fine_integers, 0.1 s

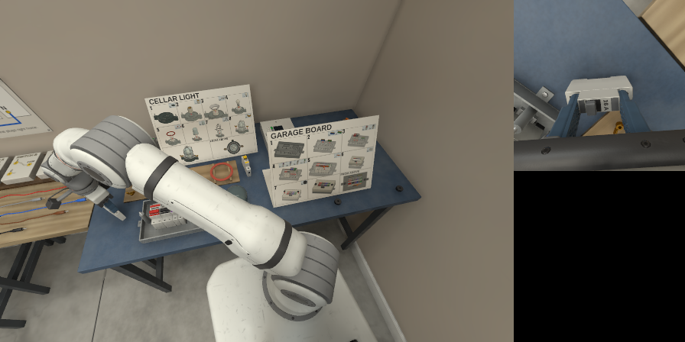R 506 504 78, 0 0 -100, 75 66 0, 44. Base. Head -19 53. Camera -6 126 758, 57 -20 -80, -33 -94 0
50628,50397,7842,-12954,-28583,40,4393,0,0,0,-3347,9217

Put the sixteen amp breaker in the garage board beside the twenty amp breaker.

50234,49186,11979,-14100,-28036,32,3292,0,0,0,-3347,9217
